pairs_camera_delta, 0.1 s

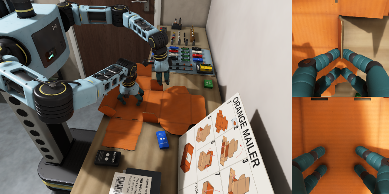R -68 14 911, 4 56 82, 99 10 -12, 49, tips 18 -33 131, 19 33 131, -19 33 131, -19 -33 131. L 92 -77 953, 18 76 63, 16 -65 74, 0, tips 19 9 131, 19 -8 132, -19 -6 131, -19 8 131. Base. Camera 634, 0 -75 -66

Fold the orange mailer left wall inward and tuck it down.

R: position x=-2 y=+7 z=+6 rotation rx=+0.4 ry=-0.1 rz=-0.2 grip=+1 thumb thumb_x=+0 thumb_y=+0 thumb_z=+0 index index_x=+0 index_y=+0 index_z=+0 middle middle_x=+0 middle_y=-1 middle_z=+0 ring ring_x=+0 ring_y=-11 ring_z=+1 | L: position x=-21 y=-14 z=-8 rotation rx=-0.6 ry=+3.1 rz=-3.5 grip=-1 thumb thumb_x=+0 thumb_y=-1 thumb_z=+0 index index_x=+0 index_y=+3 index_z=-1 middle middle_x=+0 middle_y=+2 middle_z=+0 ring ring_x=+0 ring_y=-1 ring_z=+0 | base forward=+0 left=+0 turn_left=+0.0
